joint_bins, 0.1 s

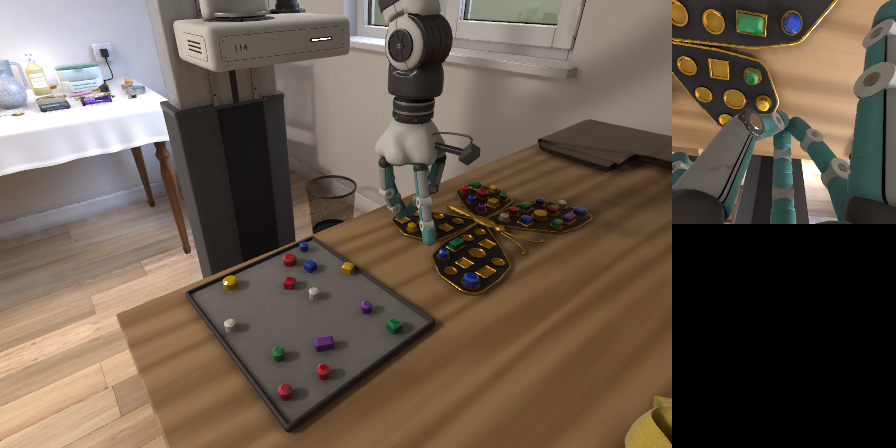R joints -6 42 114 0 24 141, 525 49 63, 1 0 -100, -71 -71 0, 2, tips 0 -6 146, 102 -33 138, 8 7 148, -8 7 148, -107 -35 134. Torso joints 744. Camera 931 -385 385, -70 50 -52, 59 81 -2

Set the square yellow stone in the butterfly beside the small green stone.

137 126 127 128 130 126 29 128 126 128 128 128 129 130 131 127 126 130 129 127 128 128 128
